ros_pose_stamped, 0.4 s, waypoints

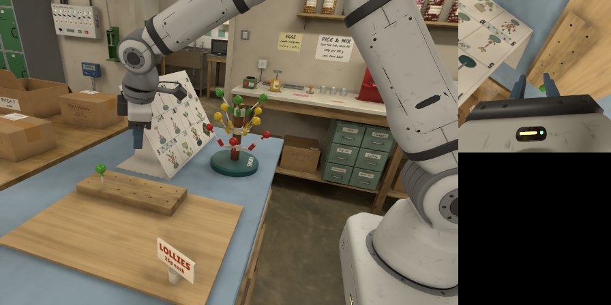R 695 -50 166, 27 -23 -94, -55 76 -34, 37. Base. Camera 322 466 421, 23 -88 -42, -95 -29 8
pose: {position: {x: 0.6954, y: -0.0501, z: 0.1657}, orientation: {x: -0.308, y: 0.935, z: -0.151, w: 0.092}}
gripper: {position: 0.0367}
base: {forward: 0.0000, left: 0.0000, turn_left: 0.000}

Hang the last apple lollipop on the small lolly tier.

pose: {position: {x: 0.7671, y: 0.0073, z: 0.1131}, orientation: {x: -0.310, y: 0.934, z: -0.154, w: 0.085}}
base: {forward: 0.0002, left: 0.0000, turn_left: 0.000}
